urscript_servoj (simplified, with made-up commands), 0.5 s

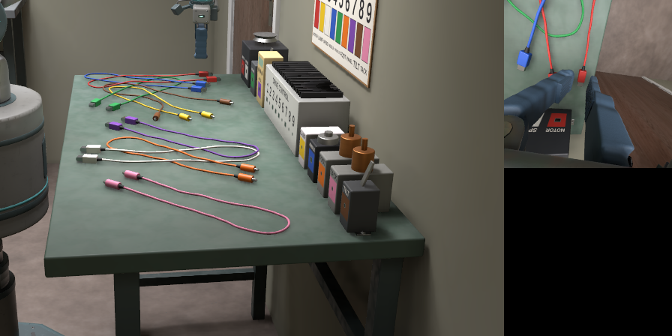R joints -24 52 66 6 57 42, 680 312 69, 5 11 -99, 36 92 12, 24. Torso joints 137. Base. Camera -87 -1609 520, 41 84 -36, 90 -43 4
servoj([-0.4183, 0.9138, 1.1461, 0.1011, 0.9923, 0.7405])
rq_move(186)
set_torso([0.137])
set_base([0.000, 0.000, 0.0000])

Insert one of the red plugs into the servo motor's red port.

servoj([-0.4219, 0.9959, 1.1418, 0.1148, 0.9182, 0.6562])
